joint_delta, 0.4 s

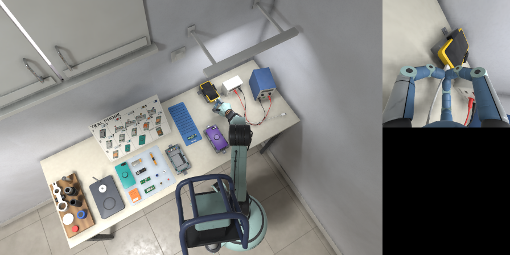R joints 43 34 109 131 42 -89, 524 -363 46, 85 -17 -50, 8 -90 43, 3, tips 0 -11 129, 4 2 131, -11 7 130. Torso joints 157. Base. Camera -10 294 1596, 29 -24 -92, -61 -79 1

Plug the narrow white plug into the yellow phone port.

R505499510503514489497t500505501i497498499m507496500 B500500500
